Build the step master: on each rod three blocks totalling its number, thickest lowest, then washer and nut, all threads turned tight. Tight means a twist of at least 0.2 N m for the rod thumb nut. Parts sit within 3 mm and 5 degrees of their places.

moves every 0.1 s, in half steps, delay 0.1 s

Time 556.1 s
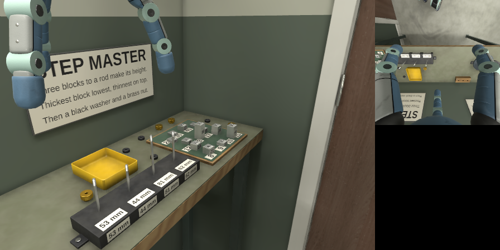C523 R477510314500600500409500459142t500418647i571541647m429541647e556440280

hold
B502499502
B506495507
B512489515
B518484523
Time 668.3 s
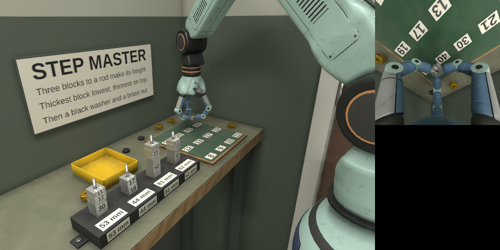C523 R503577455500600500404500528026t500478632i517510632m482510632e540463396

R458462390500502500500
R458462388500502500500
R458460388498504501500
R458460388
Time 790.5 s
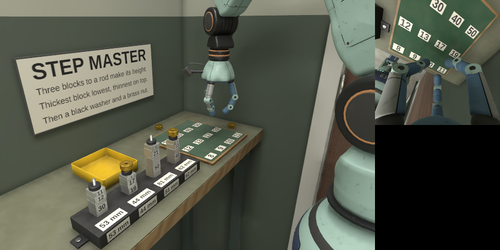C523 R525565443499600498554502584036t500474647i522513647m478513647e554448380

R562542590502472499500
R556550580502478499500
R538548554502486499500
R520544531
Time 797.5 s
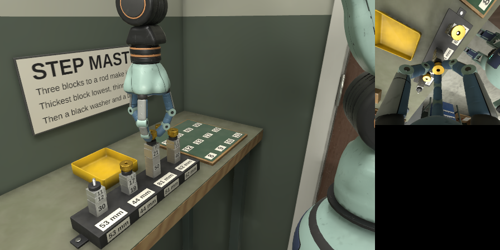C523 R481556380500600499580500439019t500484646i516509646m484510646e548444359

R501502502500548500500t500510496i486492493m513493494
R501500502500590500500t500508496i487493493m511493494
R501500502500610500500t500510495i485492492m513492493
R503502501500616500500t500511495i483491491m514491492
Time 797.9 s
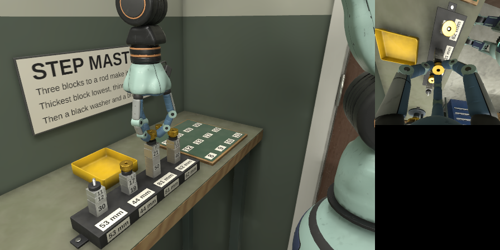C523 R481556380500600499554500416019t500484646i516509646m484510646e549444359

R502502499500616500500i482490490m515490491
R502502499500616500500t500512495m515490492
R502502499500618500500m515491492
R502502499500616500500
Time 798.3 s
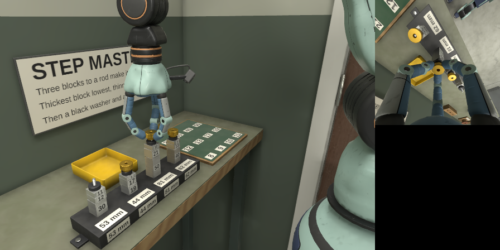C523 R481556380500600500470500405019t500484646i516509646m484509646e549444358

R501502497500614500500
R501502497500616500500
R499502498500616500500
R499502498500616500500i483491491
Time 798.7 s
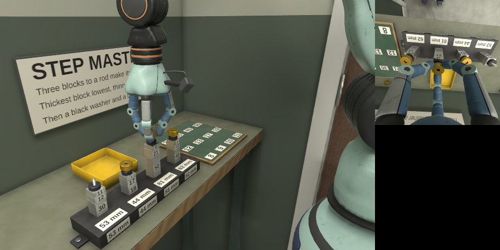C523 R482556380500600501408501461019t500484647i516509646m484509646e549443358

R499502498500616500500
R499502498500616500500
R497502499501616502500
R497502499501616502500
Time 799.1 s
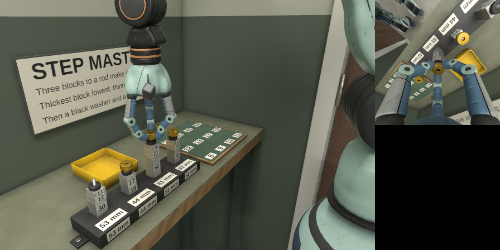C523 R482556380501600501411501545019t500484647i516509646m484509646e548444358

R497502499500616500500
R496502500500616500500
R496502500500616500500
R496502501501616502500
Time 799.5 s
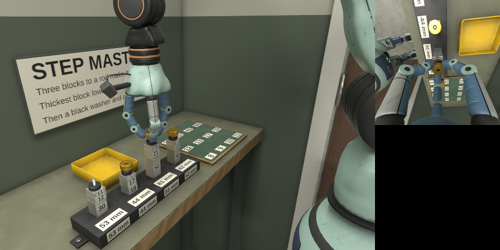C523 R481556379502600501477500597019t500484647i516509646m484509646e548444358

R496502501501616502500
R496502501500616500500
R497502503500616500500
R497502503500616500500
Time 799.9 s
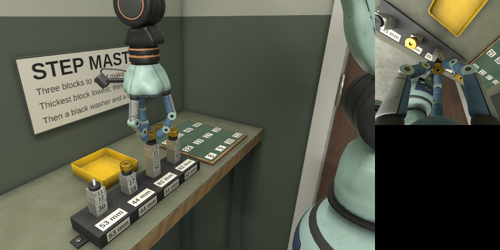C523 R481556379502600499560500580019t500484646i516509646m484510646e548444359

R499502503500614500500
R499502503500608500500t500509496i487493493m512493494
R499502503500580500500t500503498i495497498m504498498
R499502503500542500500t500499500i501500500m499500500
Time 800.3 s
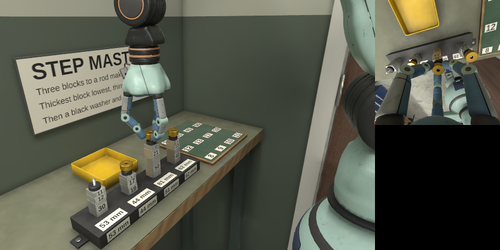C523 R481556380501600499600499507019t500484646i516509646m484510646e548444359

R500502500502508499500t500497500i503501500m497501500
R500502500502478499500t500495500i504502500m496502500
R500502500500436500500t500492500i506503500m495503500
R499500498500402500500t500494500i503502500
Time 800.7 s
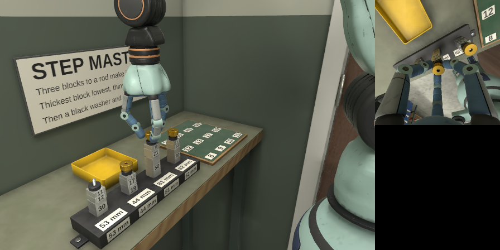C523 R481557380501600499600499497026t500481646i518511646m481511646e548444359

R499498498500386500500t500497500m499500500
R501498497500386500500
R502500499500386500500
R502500499500382500500
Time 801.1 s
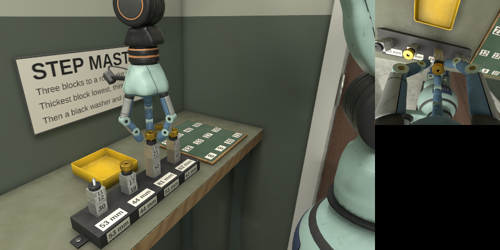C523 R481556380501600500573499569034t500475647i522513646m478512646e548444359

R501498502500384500500
R501498502498384501500
R501498502498384501500
R500498500500386500500
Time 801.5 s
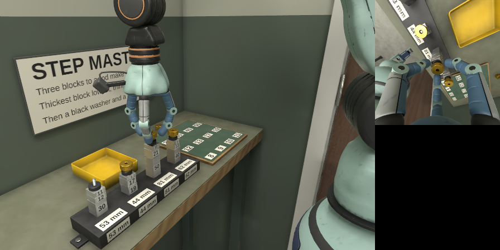C523 R481556380501600500492500600034t500475647i522513646m478512646e548444359

R500498500500384500500
R500500500500384500500
R500500500500386500500
R500500500500384500500
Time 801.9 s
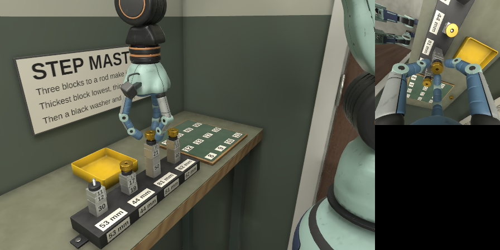C523 R481556380501600500419500558034t500475647i522513646m478512646e549444358

R500500500500384500500
R500500500500386500500
R500500500499386498500
R500500500499386498500
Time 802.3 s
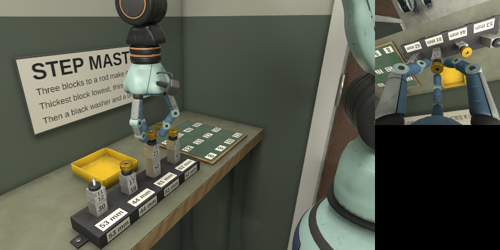C523 R481556380500600500403500475034t500475647i522513646m478512646e549444358

R500500500500384500500
R500500500500384500500
R500500500500384500500
R500500500500382500500
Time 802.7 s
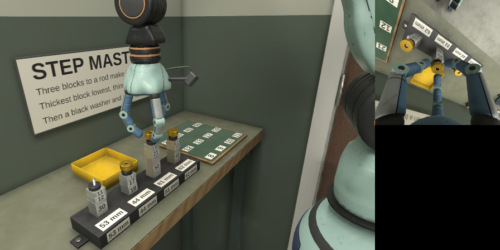C523 R481556380501600500457500410034t500475647i522513646m478512646e548444358

R500500500500384500500
R500500500500384500500
R500500500500384500500
R500500500500390500500t500505500i496498500m504498500
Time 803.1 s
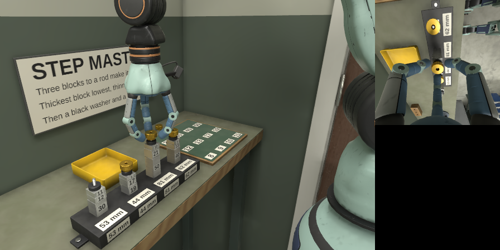C523 R481556380501600500542500409034t500475647i521513646m478512646e548444358

R500500500500420500500
R500500500500454500500t500505500i496498500m504498500
R500500500500480500500t500505500i496498500m504498500
Rt500505500i496497500m504498500
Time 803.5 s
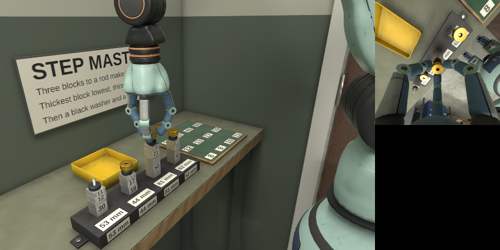C523 R481556380501600500587499450025t500480647i518511646m482510646e548444358

Rt500499500i501500500m504498500
Rt500503498i496497498m504498498
R500500500500508500500t500509496i490494495m509494495
R500500500500550500500t500511496i488493494m511494494
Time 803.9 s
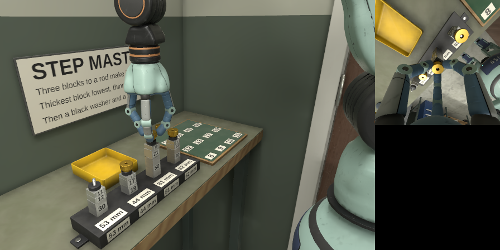C523 R481556380501600500587499452022t500482647i517510647m484509647e548444358

R500500500501594502500
R500500500501614502500t500510496i488493494m511493494
R500500500500616500500t500511495i486492493m512491493
R500500500500618500500t500512494i484492492m513490492
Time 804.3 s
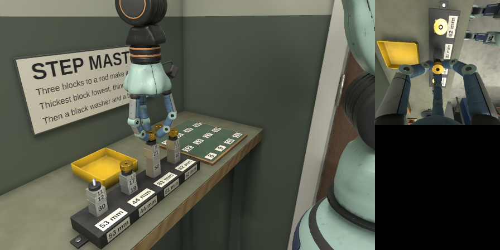C523 R481556380500600500537500407020t500483647i517509646m485510646e549444358

R500500500500618500500i483492491m514490491
R500500500500618500500
R500500500500618500500
R499500498500618500500
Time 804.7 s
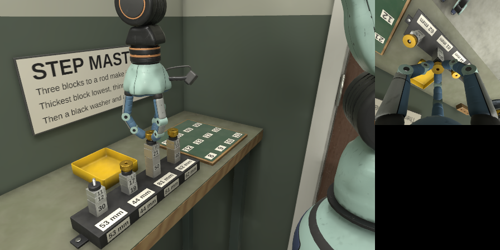C523 R481556380501600500451501413019t500483646i516510646m485509646e548444358

R499500498500620500500
R500500500501618502500
R500500500501618502500
R500500500498620501500
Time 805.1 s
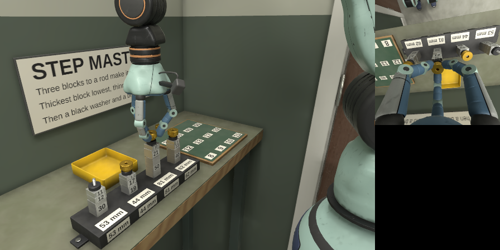C523 R481556380501600501401501483019t500483646i516509646m485509646e548444358

R498500501498620501500t500513494i485492492m513490492
R498500501500618500500
R500500500502618499500
R500500500500618500500
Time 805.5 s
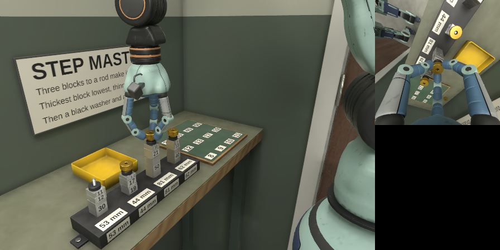C523 R481556380501600500425501567019t500483646i516510646m485509646e548444359

R498500501501618502500
R500500500501618502500
R500500500500618500500
R500500500500618500500
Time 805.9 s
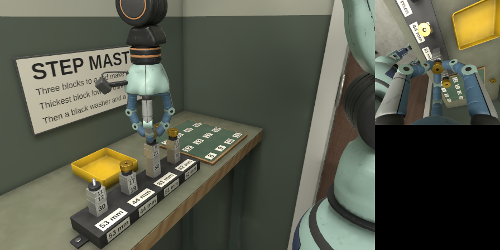C523 R481556380500600500505500600019t500483646i516510646m485509646e549444358

R500500500500618500500
R500500500500618500500
R500500500500620500500
R500500500500620500500
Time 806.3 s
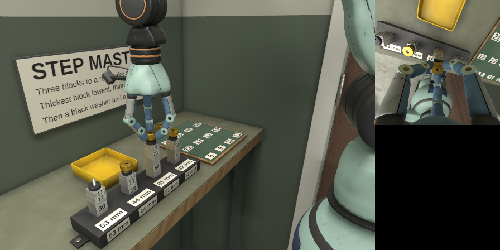C523 R481556380500600500580500560019t500483646i516510646m485509646e549444359

R500500500500614500500t500510495i489493494m511492494
R500500500500580500500t500503498i496498498m504497498
R500500500500542500500t500499500i501501500m499501500
R500500500500508500500t500497500i502502500m497501500
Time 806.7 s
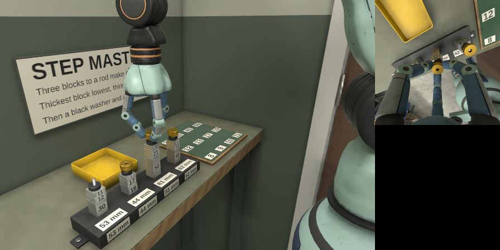C523 R481556380500600500600500493021t500482646i516510646m484509646e549444358

R500500500502478499500t500495500i504502500m496502500
R500500500502436499500i503502500
R500500500499402498500t500497500i502501500
R500500500499386498500t500498500
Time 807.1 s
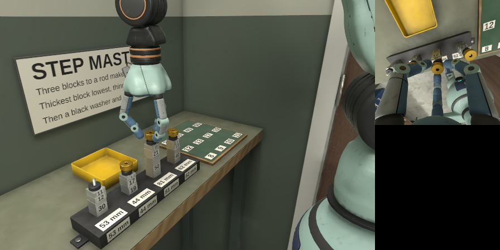C523 R481556380500600501597499523030t500477646i520512646m480511646e549444358

R500500500500384500500i501500500m499501500
R500500500498386501500
R500500500498384501500
R500500500500384500500
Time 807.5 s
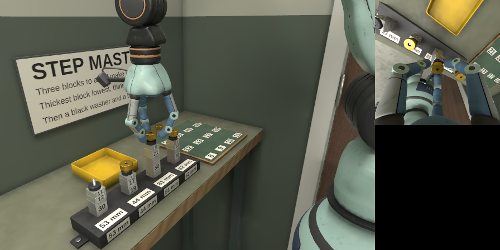C523 R481556380501600500545500589032t500476646i521512646m479512646e548444358

R500500500500384500500
R500500500500384500500
R500500500500386500500
R500500500500384500500
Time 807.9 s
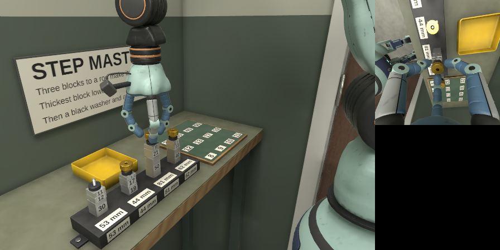C523 R481556380500600500460500592032t500476646i521512646m479512646e549444359

R500500500500384500500
R500500500500386500500
R500500500500384500500
R500500500500384500500
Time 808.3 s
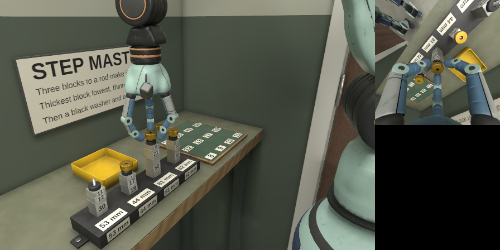C523 R481556380500600500404500529032t500476646i521512646m479512646e549444358

R500500500500384500500
R500500500500382500500
R500500500502384499500
R500500500502386499500
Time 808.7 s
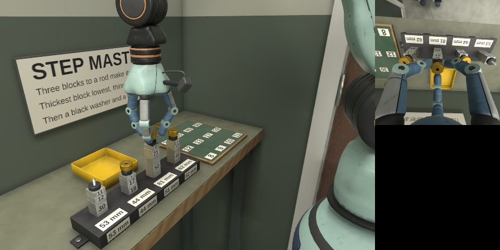C523 R481556380500600500417500445032t500476646i521512646m479512646e549444358

R500500500500384500500
R500500500500384500500
R500500500500384500500
R500500500500384500500
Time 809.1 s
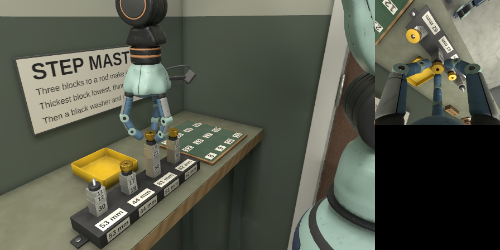C523 R481556380500600500489500401032t500476646i521512646m479512646e549444358

R500500500500384500500
R500500500500384500500
R500500500500388500500t500505500i497498500m503498500
R500500500500420500500
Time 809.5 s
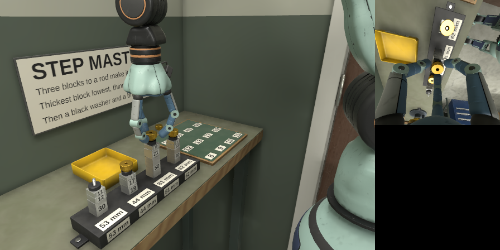C523 R481556380500600500568499427032t500476646i521512646m479512646e549444359

R500500500500452500500t500505500i496498500m504498500
R500500500500478500500t500505500i496498500m504498500
Rt500499500i496498500m504498500
Rt500499500i496498500m499500500
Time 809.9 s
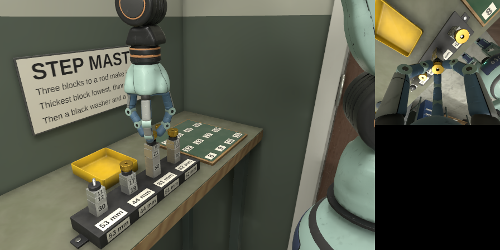C523 R481556380501600500588499453023t500481647i517510646m483510647e548444359

Rt500505498i497498498m504498498
R500500500500508500500t500510496i491495495m510494495
R498500501500550500500t500511496i489494494m512493494
R500500500500594500500
R500500500500614500500i488493494m511493494
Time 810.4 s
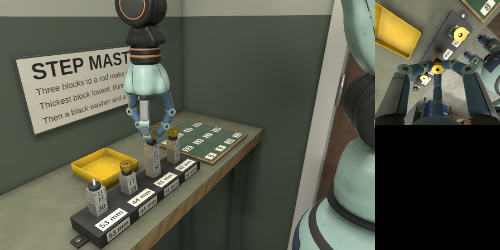C523 R481556380501600500580499439020t500482646i516509646m485509646e548444359

R500500500500620500500t500511495i486493493m512492493
R500500500500618500500t500512494i485492491m514491492
R499500498500620500500t500513494i484492491m515491492
R499500498500618500500
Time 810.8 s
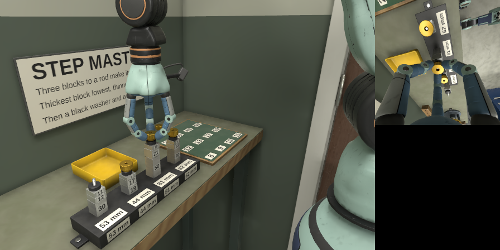C523 R481556380500600500505500400019t500482646i516509646m485509646e548444359

R500500500500620500500
R500500500500618500500
R499500498500620500500
R499500498500620500500
